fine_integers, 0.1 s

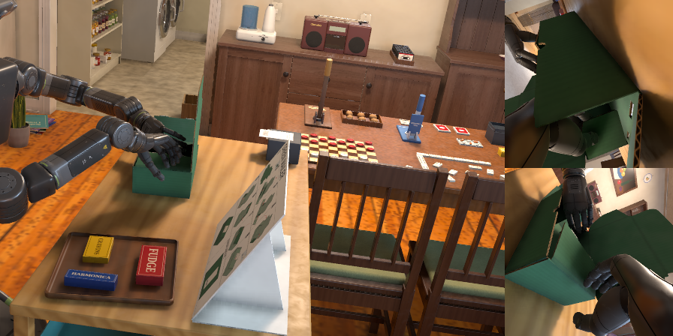R 573 113 92, 49 27 -83, -2 95 30, 43, tips 15 16 125, 21 71 125, 4 77 125, -12 78 122, -27 80 110. L 534 347 54, 89 26 -37, -29 96 -3, 0, tips 12 -36 125, 20 -52 125, 4 -50 124, -13 -48 122, -28 -50 110. Base. Camera 1125 -1404 779, -19 91 -38, 96 25 12
57322,11345,9220,703,26029,4040,4332,1513,1614,12463,2096,7145,12479,374,7746,12529,-1239,7777,12192,-2731,7968,10957,53396,34731,5418,-3088,19263,1716,0,1240,-3591,12492,1976,-5162,12516,367,-4991,12394,-1265,-4773,12177,-2757,-4988,10964,0,0,0

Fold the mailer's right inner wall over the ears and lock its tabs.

57639,11967,8810,822,26079,4120,5772,1511,1785,12462,2547,10294,12396,374,7658,12529,-1239,7687,12192,-2733,7881,10957,53740,34829,5028,-3082,19200,1662,0,1765,-6487,11298,1956,-3854,11948,400,-4713,12256,-1289,-4731,12157,-2748,-4984,10964,34,33,20
